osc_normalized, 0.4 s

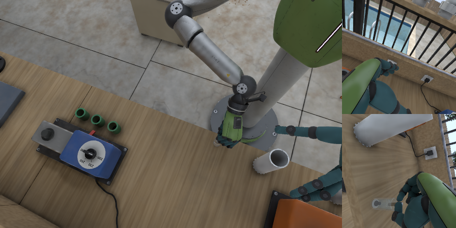R 500 62 73, 43 -20 -88, 48 88 4, 0, tips 18 36 106, 19 53 108, 7 44 68, -10 41 60, -21 40 54. L 541 205 445, 68 -49 -55, -56 -83 5, 96, tips 15 12 123, 21 -106 124, 4 -106 125, -13 -107 122, -28 -104 102. Camera 730 134 855, -18 -32 -93, -78 62 -7

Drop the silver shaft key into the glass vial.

[0.000, 0.000, 0.064, 0.000, 0.000, 0.000, 0.96, -0.003, -0.027, 0.001, -0.008, 0.039, 0.008, 0.000, 0.000, 0.000, 0.000, 0.000, 0.000, 0.000, 0.000, 0.000, 0.000, 0.000, 0.000, 0.000, 0.000, 0.000, -1.00, 0.000, 0.000, 0.000, 0.000, 0.000, 0.000, 0.000, 0.000, 0.000, 0.000, 0.000, 0.000, 0.000, 0.000, 0.000]
